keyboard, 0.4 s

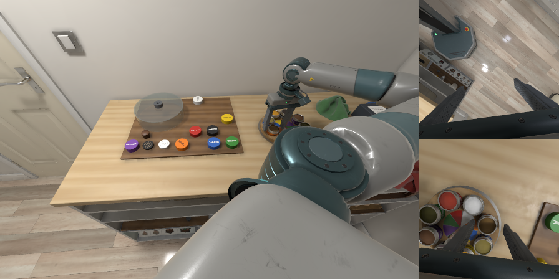R 293 511 529, 0 100 0, -99 0 -15, 74. L -522 301 -197, 0 100 0, -64 0 -77, 128. Base. Head -51 49. Camera 573, 0 75 66, 100 0 0

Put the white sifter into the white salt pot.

R> a88 r15 s13 e15 x8
